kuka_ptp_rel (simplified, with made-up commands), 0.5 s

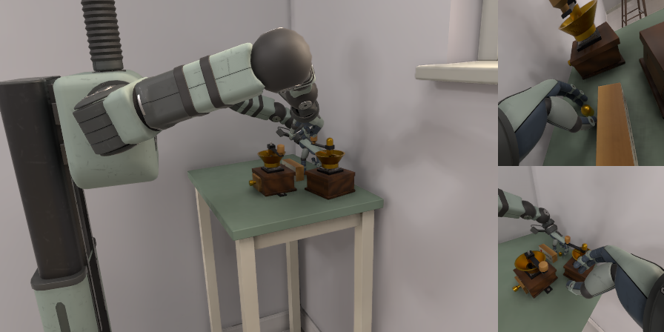R joints 109 29 74 105 28 0 -18, 494 71 204, -26 59 -76, 92 39 -1, 25, tips 13 21 104, 20 58 105, 5 58 105, -8 34 55. L joints 88 33 40 34 -1 -61 -73, 616 308 17, -21 -18 -96, -67 74 0, 32, tips 13 -17 105, 20 -61 106, 5 -62 105, -8 -33 55. Torso joints 759. Base. Camera 162 -906 429, 19 94 -28, 97 -21 -7

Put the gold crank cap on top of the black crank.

R: GRIP(24.8)
L: GRIP(15.8)
L: SET_thumb({thumb_x 0.1, thumb_y -8.3, thumb_z 0.1})
L: SET_index({index_x 0.0, index_y 9.2, index_z 0.0})
L: SET_middle({middle_x 0.0, middle_y 7.9, middle_z 0.0})
